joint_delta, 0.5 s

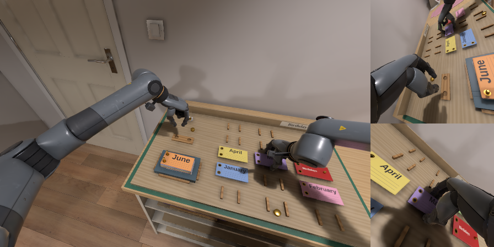R joints 89 96 -112 117 -126 39 -108, 496 -328 29, -1 1 -100, 98 -19 -1, 54, tips 17 12 123, 27 82 125, 6 82 124, -13 40 62. L joints 55 43 -43 97 83 -70 -21, 602 43 122, 0 0 -100, -28 96 0, 7, tips 17 -29 123, 25 -63 125, 6 -44 75, -13 -40 67. Torso joints 618. Base. Camera 133 2 558, 73 2 -68, 3 -100 0

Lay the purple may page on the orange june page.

R544544532539577558436485t501510499i500495500m500493499r500501496 L500500500498501500499501t500501500i500500500m500499499r500500500 B500500500
